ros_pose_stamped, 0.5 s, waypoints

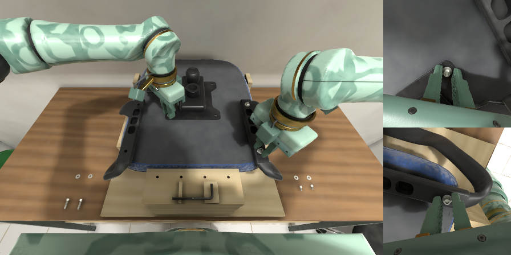R 320 -178 1034, 0 0 -100, -87 -49 0, 16. L 455 70 1018, 0 1 -100, 77 64 0, 16. Base. Head 0 54. Camera 131 0 1388, 58 0 -81, 0 -100 0
right_pose: {position: {x: 0.3198, y: -0.1780, z: 1.0340}, orientation: {x: -0.863, y: 0.505, z: 0.001, w: 0.001}}
right_gripper: {position: 0.0162}
left_pose: {position: {x: 0.4547, y: 0.0702, z: 1.0180}, orientation: {x: -0.422, y: -0.906, z: -0.003, w: 0.003}}
left_gripper: {position: 0.0165}
base: {forward: 0.0000, left: 0.0000, turn_left: 0.000}
head: {pan: 0.001, tilt: 0.948}

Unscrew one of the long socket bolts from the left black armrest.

right_pose: {position: {x: 0.3197, y: -0.1779, z: 1.0342}, orientation: {x: -0.473, y: 0.881, z: 0.003, w: 0.000}}
left_pose: {position: {x: 0.4551, y: 0.0701, z: 1.0175}, orientation: {x: -0.834, y: -0.551, z: 0.000, w: 0.001}}
base: {forward: -0.0001, left: 0.0000, turn_left: 0.000}
